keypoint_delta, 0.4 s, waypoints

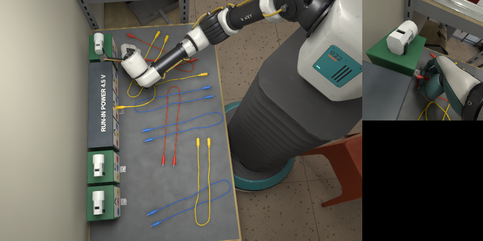R -240 1059 569, -33 94 0, 0 0 100, 0, tips 18 36 106, 20 56 108, 7 46 62, -10 43 56, -22 42 50. Base. Camera 1094, 0 96 29, 100 0 0

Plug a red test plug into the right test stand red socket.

R491500498501500505502500496t502513492i501488492m500500501r500500500l500500501 B500500500
